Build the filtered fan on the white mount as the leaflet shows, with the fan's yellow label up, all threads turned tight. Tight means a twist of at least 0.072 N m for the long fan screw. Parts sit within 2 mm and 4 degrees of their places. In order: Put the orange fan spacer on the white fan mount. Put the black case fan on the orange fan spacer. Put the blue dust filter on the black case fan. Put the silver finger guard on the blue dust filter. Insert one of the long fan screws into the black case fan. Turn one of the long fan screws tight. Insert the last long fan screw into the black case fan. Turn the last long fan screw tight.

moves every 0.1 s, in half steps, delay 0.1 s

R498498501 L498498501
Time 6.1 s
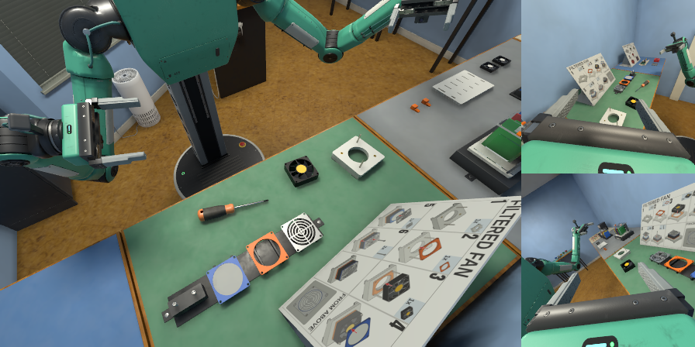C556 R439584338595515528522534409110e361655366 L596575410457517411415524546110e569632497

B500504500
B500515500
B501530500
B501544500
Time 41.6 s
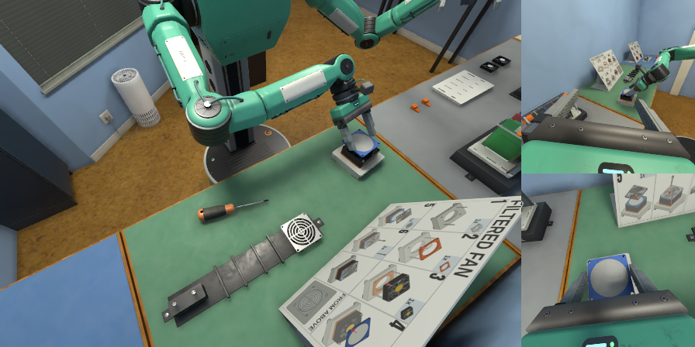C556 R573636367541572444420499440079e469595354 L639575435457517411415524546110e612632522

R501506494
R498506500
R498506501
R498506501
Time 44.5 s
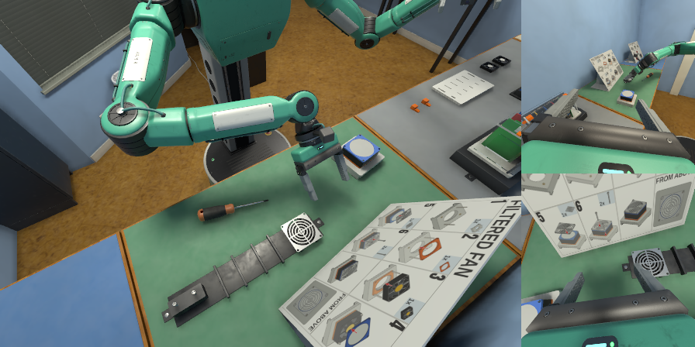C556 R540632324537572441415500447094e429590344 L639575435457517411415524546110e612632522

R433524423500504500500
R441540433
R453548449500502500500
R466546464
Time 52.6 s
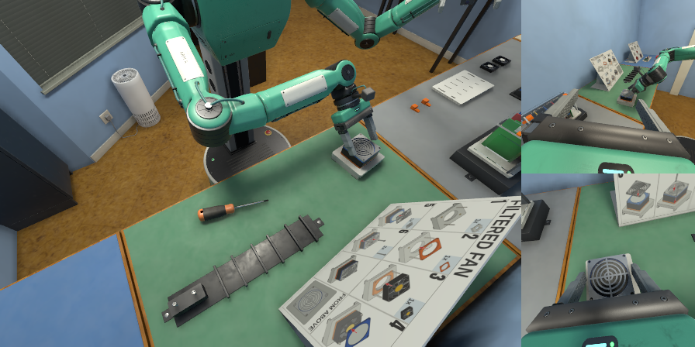C556 R574639366541572444420500440094e469596355 L639575435457517411415524546110e612632522

hold
R496488501
R496472501
R484462490502498500500
R464462472505496505500
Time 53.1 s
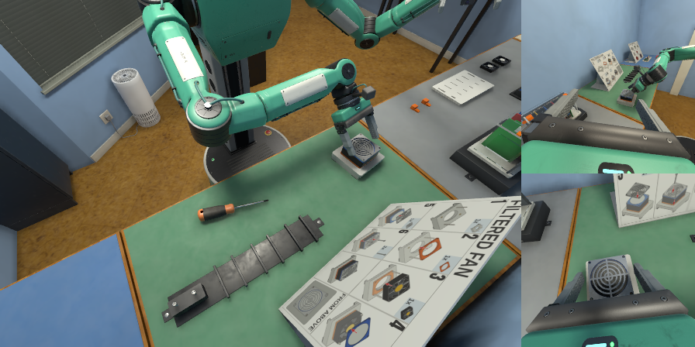C556 R574637366542572444420500440094e469595354 L639575435457517411415524546110e612632522

R440472452505492512500
R421488436506490516500
R413498428508488518460
R411500428508486518460e409476475
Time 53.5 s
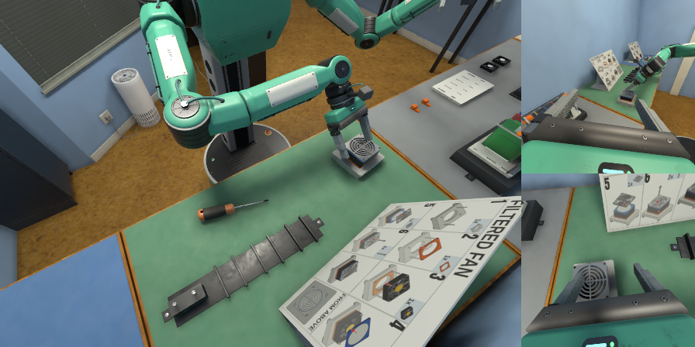C556 R563632357539577449423496436094e457591349 L639575435457517411415524546110e612632522

R411502428508484518460e408472479
R409502427508486518460
R409502427508486518471
R411502428508486518500
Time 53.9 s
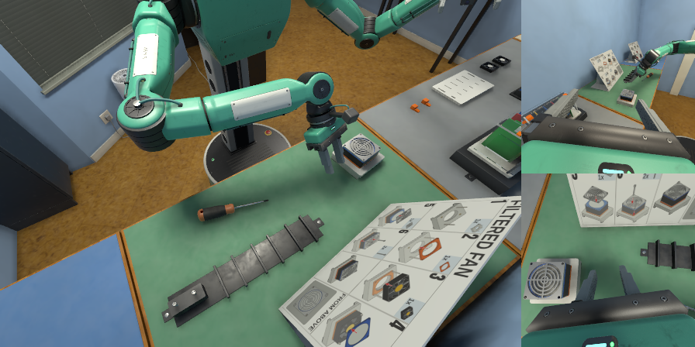C556 R545632341533584457431490428032e437586344 L639575435457517411415524546110e612632522

R409502427510484519500
R409502427510484517500
R409500427511484515500
R411500428511484515500
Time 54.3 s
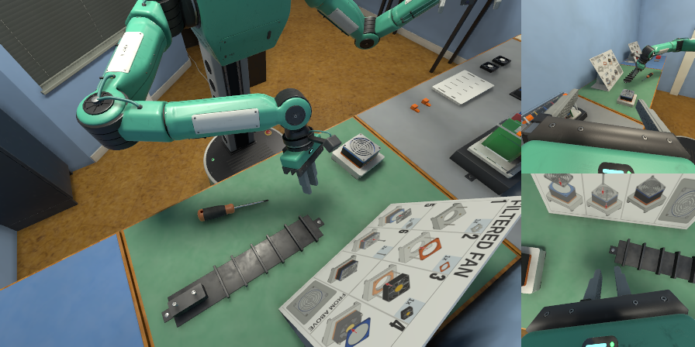C556 R527633326525591467441487420024e420583343 L639575435457517411415524546110e612632522

R411500430510484517500e451484506
R411502430508484517500e459486506
R411502430511484515500e459488508
R411502430511484513500
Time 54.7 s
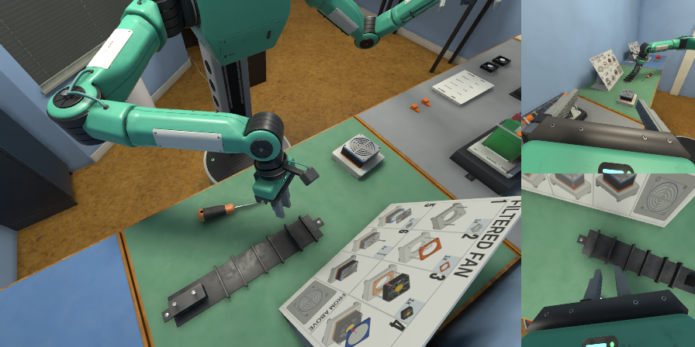C556 R509633311518595476452487413024e408580344 L639575435457517411415524546110e612632522

R411500430511482513500
R409500427511482513500
R409500427513482514500
R411500430513484514500
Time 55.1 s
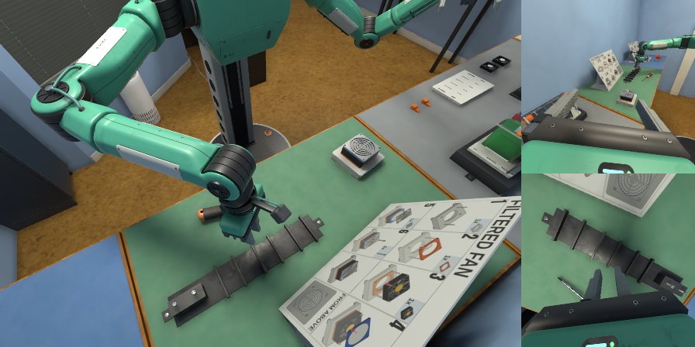C556 R490634295511598486465491407024e402578346 L639575435457517411415524546110e612632522

R411502430511482513500
R413504430512482511500
R417512435510482509500
R428522442506482508500
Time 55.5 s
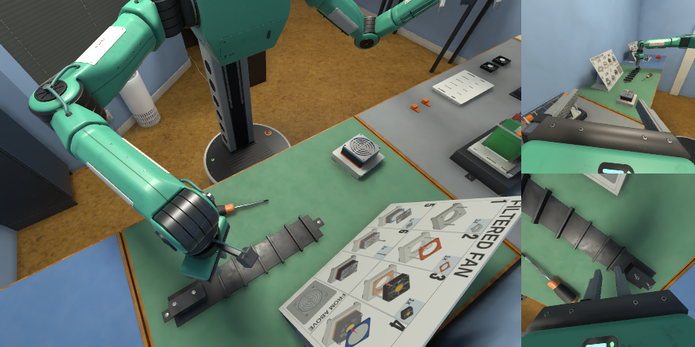C556 R472634280504600496477497403024e402578346 L639575435457517411415524546110e612632522

R444526455503484505500
R462520470500488502500
R479512484
R491504496
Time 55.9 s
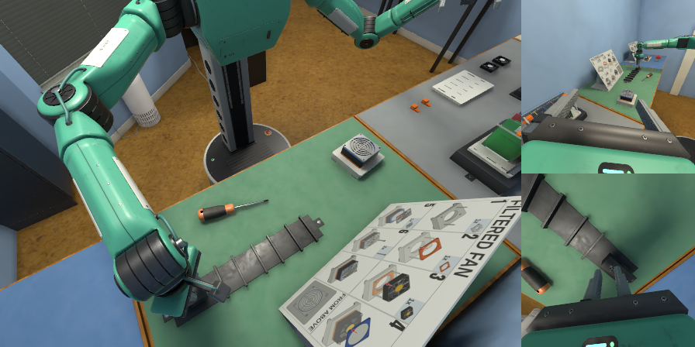C556 R460639270500600500488500401024e405579345 L639575435457518411415524546110e612632522

R498500501500498500500
R500498502
hold
hold
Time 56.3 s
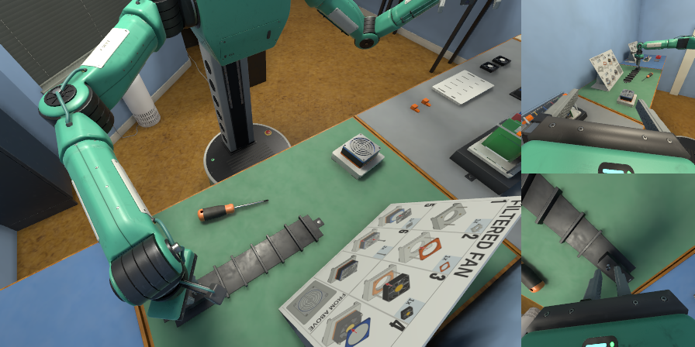C556 R459640269500600500490500401024e405580345 L639575435457517411415524546110e612632522

hold
hold
R501496504
hold
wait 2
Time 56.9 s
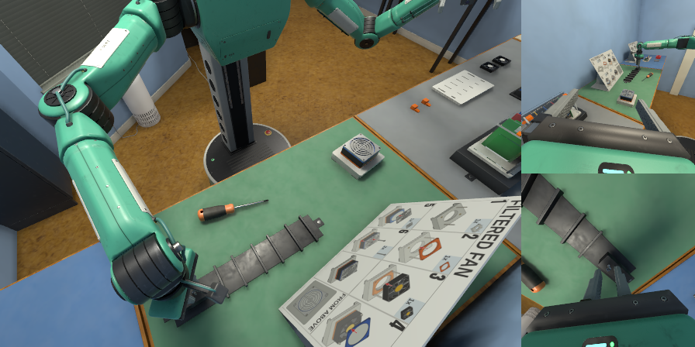C556 R460639269500600500490500401024e405579345 L639575435457517411415524546110e612632522

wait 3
R500506500
R500514500
R498518500
R498516501
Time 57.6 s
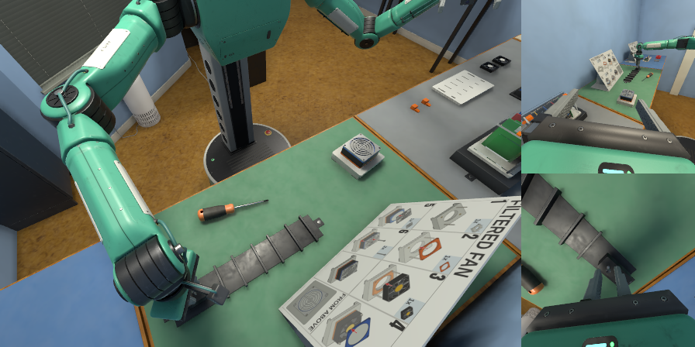C556 R460641269500600500490500401024e406580345 L639575435457517411415524546110e612632522

hold
hold
hold
R500498502500500500476
hold
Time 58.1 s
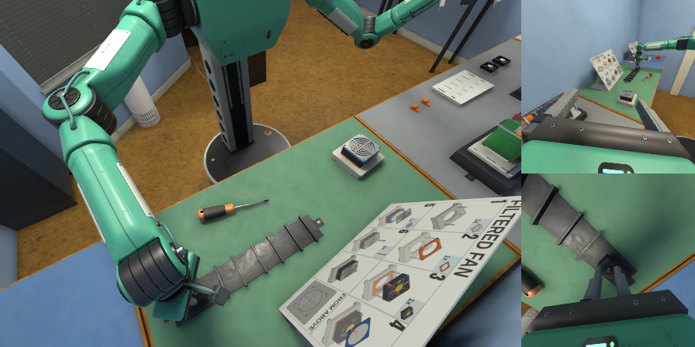C556 R460643269500600500490500401024e406581345 L639575435457517411415524546110e612632522

hold
hold
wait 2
R498490501
R498480501
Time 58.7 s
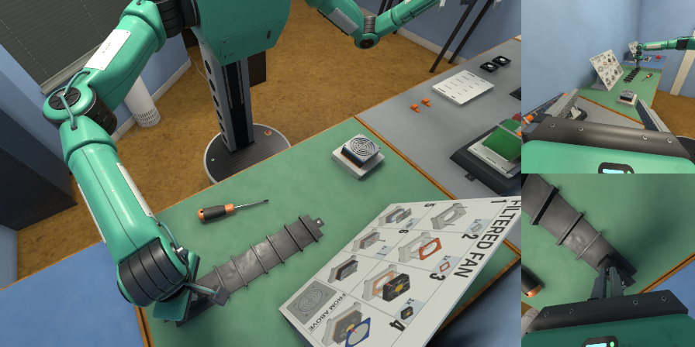C556 R460643269500600500490500401008e406581345 L639575435457517411415524546110e612632522

R500472502
R500468502
R500468502
R500466502
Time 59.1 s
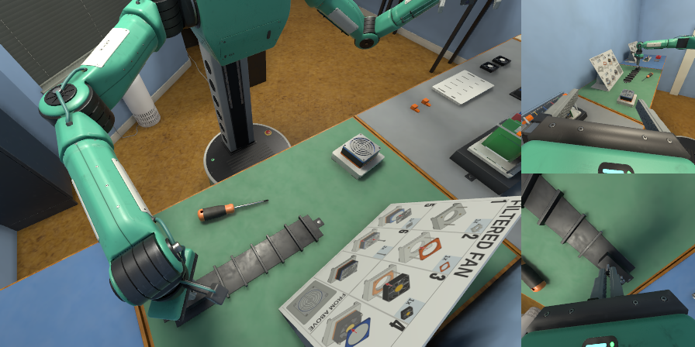C556 R460638269500600500490500401008e406579345 L639575435457517411415524546110e612632522

R501452504
R508440510500498500500
R534444529500488500500
R562460549500474500500e511480497
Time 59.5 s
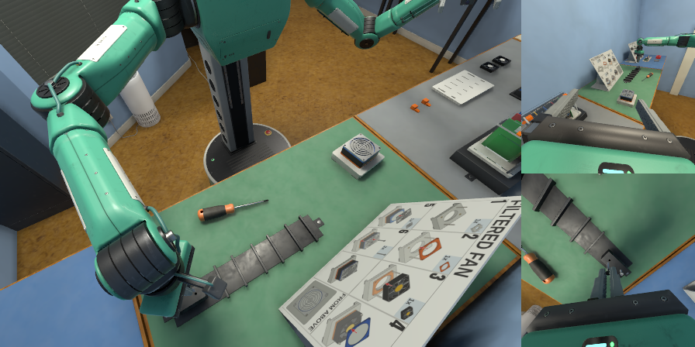C556 R461628270500600500491500400008e405575345 L639575435457517411415524546110e612632522

R583478565500456500500
R589492570500444500500
R593498573500438500500
R593500573500436500500
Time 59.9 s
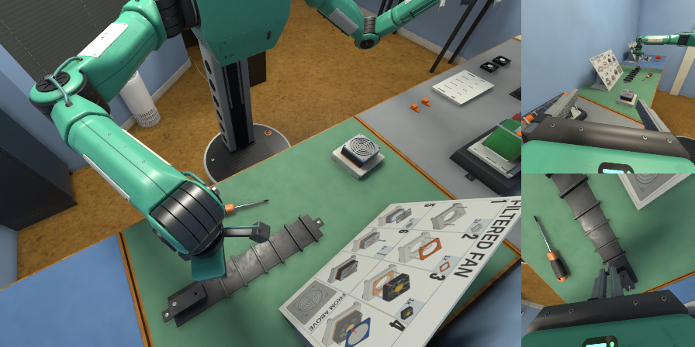C556 R478624283500600500524500403008e407573344 L639575435457517411415524546110e612632522

R591498573500436498500
R593500573500436498500
R591500571500436500500
R593500571500436500500
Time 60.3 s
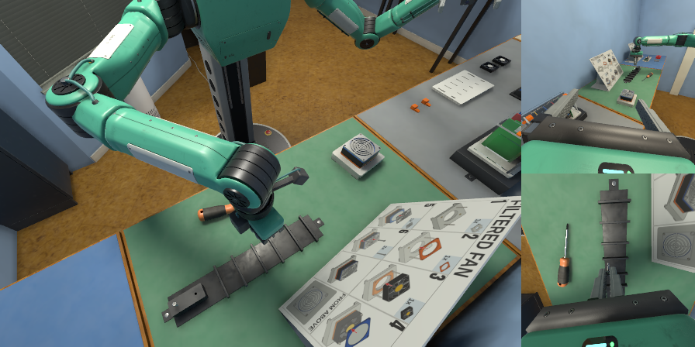C556 R498624298500600499565500424008e415573343 L639575435457517411415524546110e612632522

R593498573500438500500
R591498573500438498500
R591498573500436498500
R591500573500436500500
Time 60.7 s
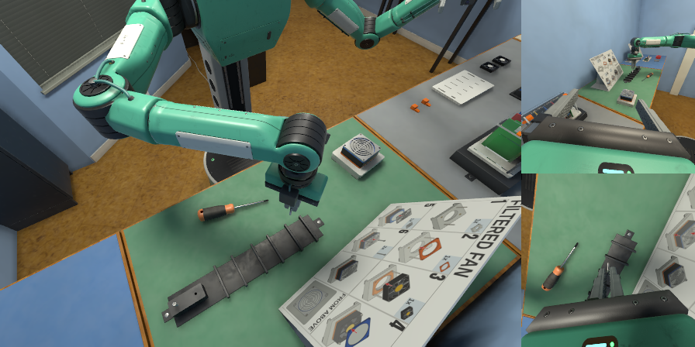C556 R517625313500600499592500461008e427574342 L639575435457517411415524546110e612632522

R591500573500436500500
R591500571500438500500
R591498571500438498500
R591498573500436498500
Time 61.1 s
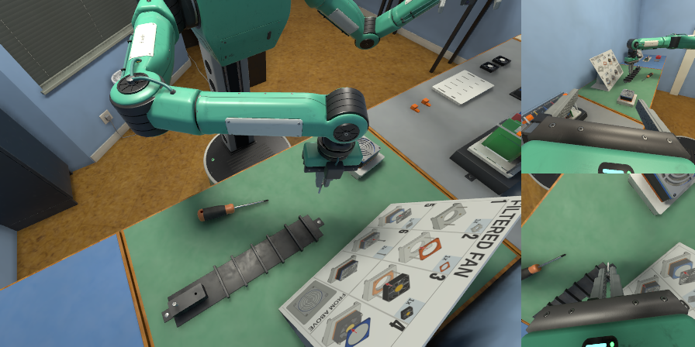C556 R537625328500600499600500507008e443574344 L639575435457517411415524546110e612632522

R589498572500436498500
R591500573500436500500
R589500570500438500500
R591500573500438500500
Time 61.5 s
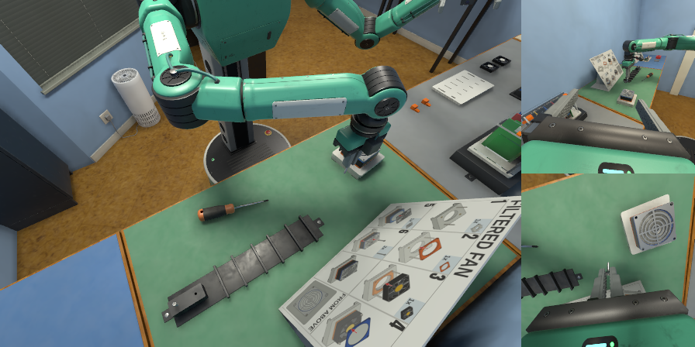C556 R557625343500600500586500551008e461574348 L639575435457517411415524546110e612632522

R589498570500438498500
R587498570500436498500
R580502566499436498500
R570506557499438498500
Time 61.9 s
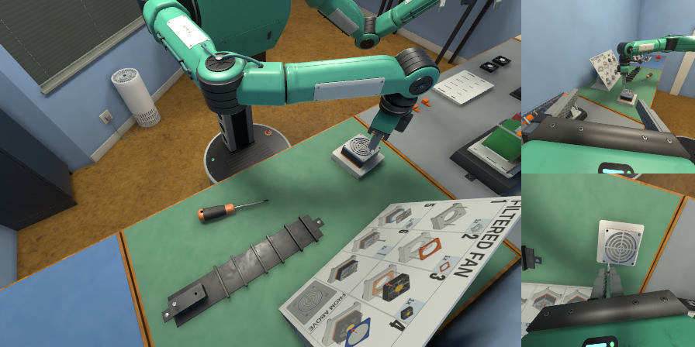C556 R576625358500600500555500584008e480573358 L639575435457517411415524546110e612632522

R549508542500450498500
R530508526500462500500
R512504511500480500500
hold
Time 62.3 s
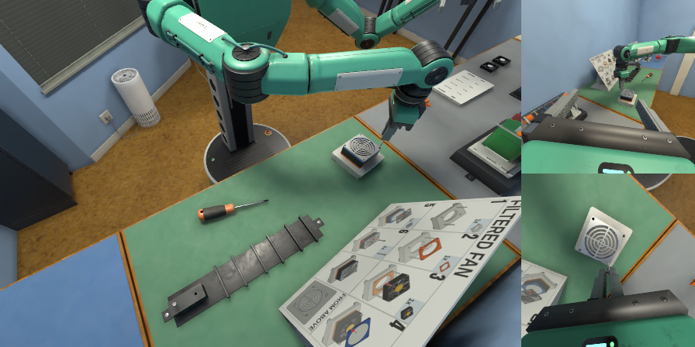C556 R586627366499600500524500597008e492574366 L639575435457517411415524546110e612632522

hold
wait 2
R496498501
hold
hold
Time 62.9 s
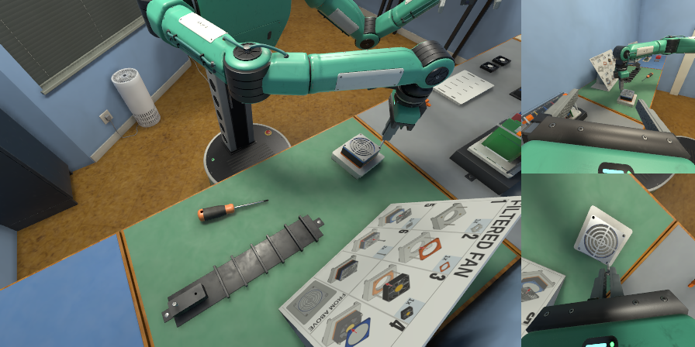C556 R586627366500600500523500597008e493574367 L639575435457517411415524546110e612632522

R496498501
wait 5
R498496501498498500500
R498496500498496500500
R498496500500494500500
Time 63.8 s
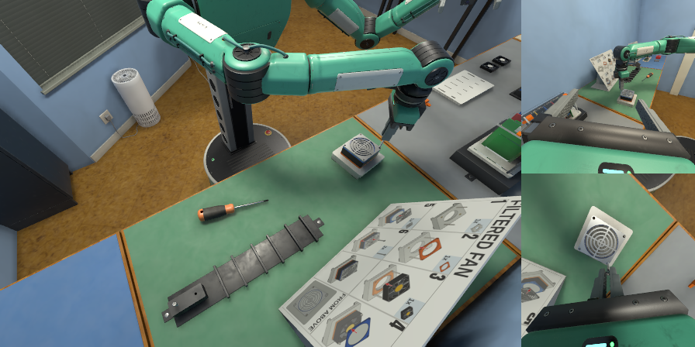C556 R585627366500600500523500597008e492574366 L639575435457517411415524546110e612632522

R496498499
R496498499500496498500
R496498499500496498500
R498500500
